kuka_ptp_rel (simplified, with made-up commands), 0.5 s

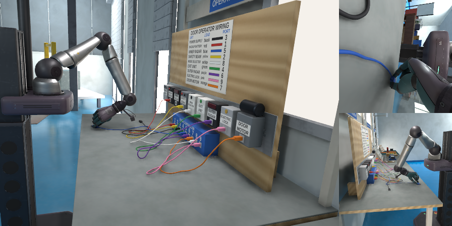R joints -38 63 -26 103 -149 -82 -74, 272 131 14, -53 50 -68, -69 -73 0, 4, tips 15 33 125, 15 61 126, 6 44 74, -10 40 66, -21 40 59. Torso joints 719. Base. Camera 228 -1247 392, 32 93 -21, 95 -31 6

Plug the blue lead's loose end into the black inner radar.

GRIP(0.0)
SET_thumb({thumb_x 2.8, thumb_y 14.7, thumb_z -6.0})
SET_index({index_x 3.3, index_y -13.3, index_z -6.0})
SET_middle({middle_x 0.1, middle_y -0.2, middle_z -4.0})
SET_ring({ring_x 0.1, ring_y 0.5, ring_z -4.7})
SET_little({little_x -0.3, little_y 0.0, little_z -3.5})
